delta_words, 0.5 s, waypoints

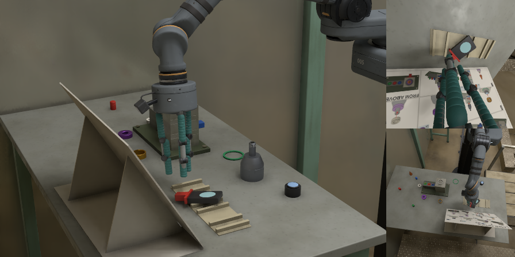R -43 641 1339, 5 98 -18, 98 -8 -18, 37. Camera 719, -1 38 93, 100 2 0

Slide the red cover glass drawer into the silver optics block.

R left 10 down 51 near 13 cw 3
